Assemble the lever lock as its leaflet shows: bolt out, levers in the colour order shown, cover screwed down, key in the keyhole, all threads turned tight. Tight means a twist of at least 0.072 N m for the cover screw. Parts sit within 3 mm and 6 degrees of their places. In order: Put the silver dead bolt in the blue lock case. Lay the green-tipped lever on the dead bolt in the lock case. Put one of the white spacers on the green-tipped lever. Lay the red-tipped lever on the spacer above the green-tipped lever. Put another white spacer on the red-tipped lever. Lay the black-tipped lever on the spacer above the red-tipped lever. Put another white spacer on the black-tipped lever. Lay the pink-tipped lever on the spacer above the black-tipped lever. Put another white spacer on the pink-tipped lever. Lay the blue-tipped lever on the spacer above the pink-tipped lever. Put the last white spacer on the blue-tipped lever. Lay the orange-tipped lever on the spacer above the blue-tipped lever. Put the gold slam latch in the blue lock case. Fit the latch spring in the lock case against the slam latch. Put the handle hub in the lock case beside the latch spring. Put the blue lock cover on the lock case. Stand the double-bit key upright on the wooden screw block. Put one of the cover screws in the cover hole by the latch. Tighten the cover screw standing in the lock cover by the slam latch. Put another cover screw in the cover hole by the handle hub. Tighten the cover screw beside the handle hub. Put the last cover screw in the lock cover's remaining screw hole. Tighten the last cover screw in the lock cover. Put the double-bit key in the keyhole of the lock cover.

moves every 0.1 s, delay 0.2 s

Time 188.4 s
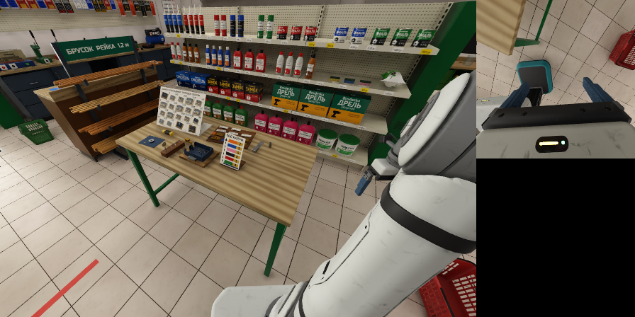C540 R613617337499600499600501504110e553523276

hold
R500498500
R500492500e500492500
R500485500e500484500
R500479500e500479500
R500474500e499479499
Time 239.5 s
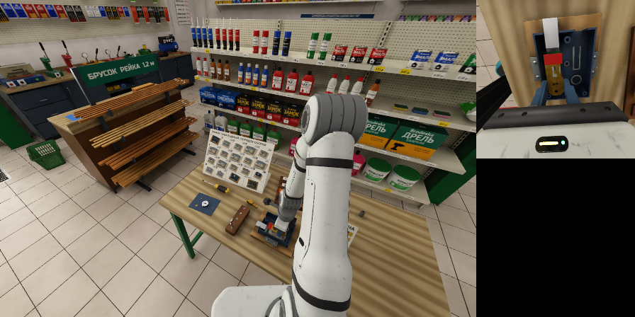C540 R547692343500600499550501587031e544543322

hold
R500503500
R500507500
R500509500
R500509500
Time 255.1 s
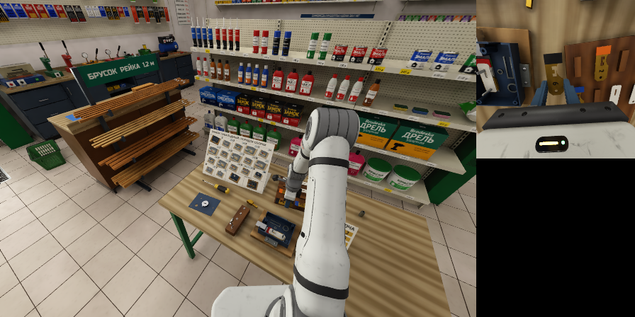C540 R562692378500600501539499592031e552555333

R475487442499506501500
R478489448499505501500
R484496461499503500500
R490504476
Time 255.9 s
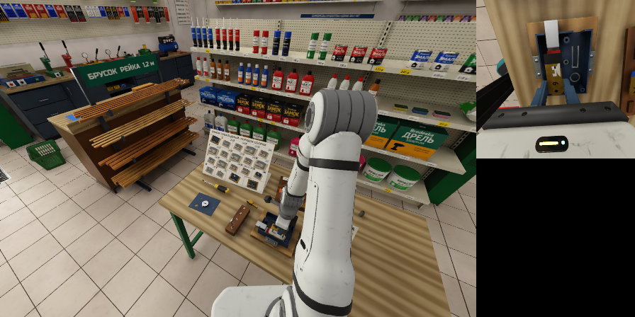C540 R547688343499600499550501587031e544539317

R500505500
R500502500
hold
R500500500
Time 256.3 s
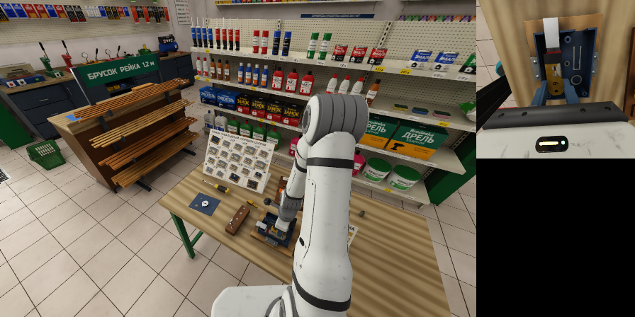C540 R547692343499600499549501587031e544543321

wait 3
R500505500
R500510500
R500511500
R500510500
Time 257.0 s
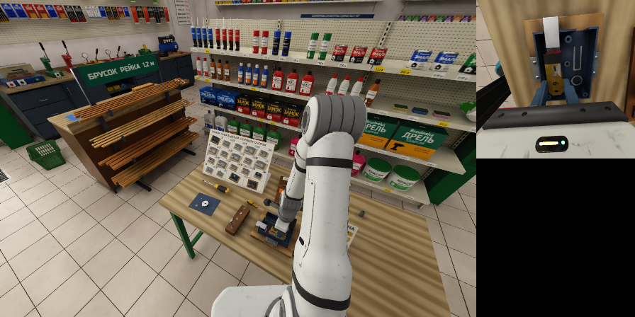C540 R547694343499600499549501587031e544543323

R500511500
R500513500
R500510500
R500504500
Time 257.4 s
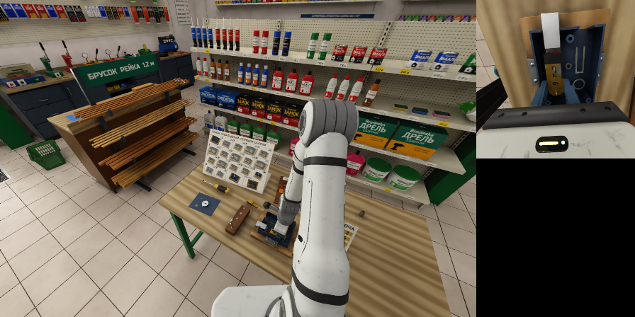C540 R547699343499600499549501587031e545547327

hold
R500500500
hold
hold
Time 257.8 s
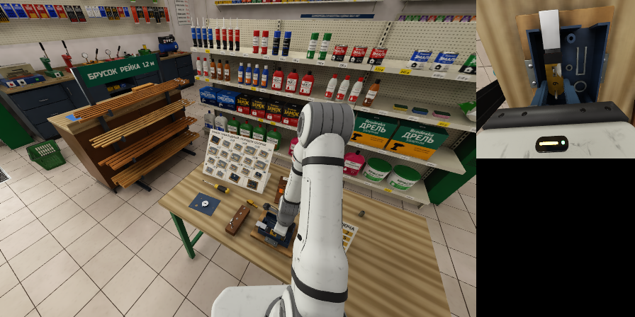C540 R547701343499600499549501587031e545550329

hold
R500500500500500500510
R500500500500500500504
hold
hold
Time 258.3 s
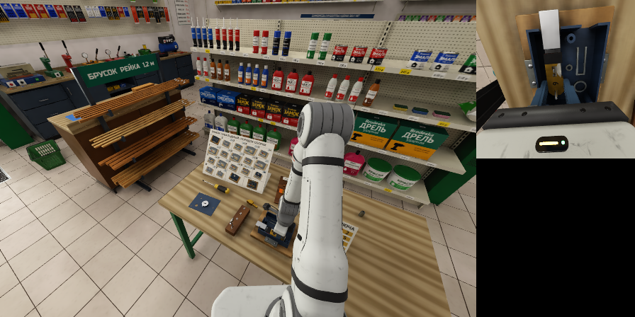C540 R547701343499600500549501587031e545550329

hold
hold
hold
hold
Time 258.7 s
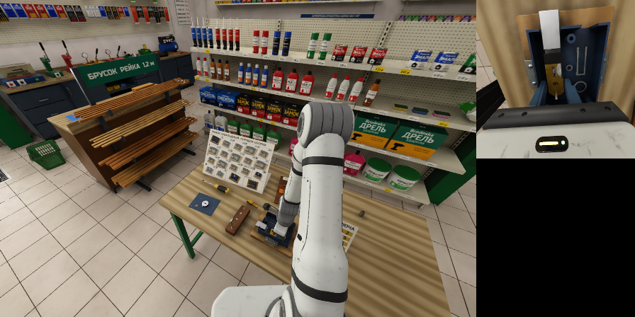C540 R547701343499600499549501587035e545550330

R500488500
R501476501
R506472507
R512476517500499500500
R523487533500498500500
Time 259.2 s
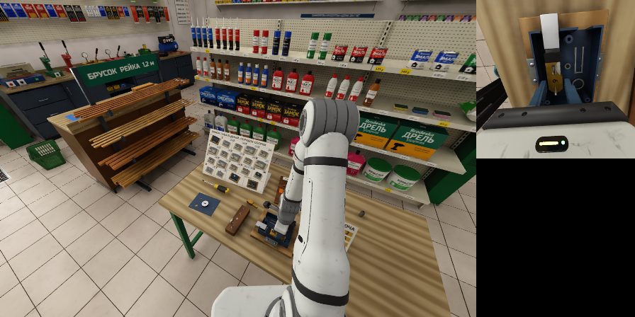C540 R547696343499600500549501587035e545546325

R532497545500497500500
R537502550500497500500
R537502551500497500500
R537502551500497499500
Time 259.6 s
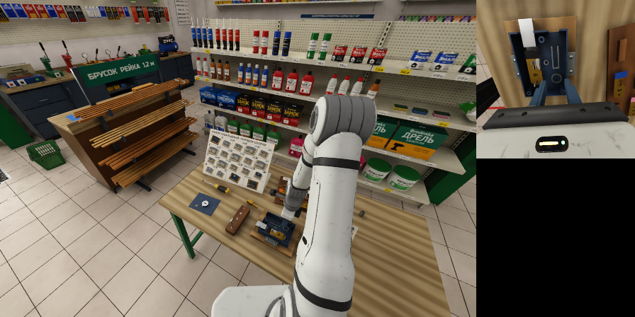C540 R557689356499600500547501588035e549544323

R537502551500497499500
R537502551501497499500
R536502551501497499500
R536502550501497500500
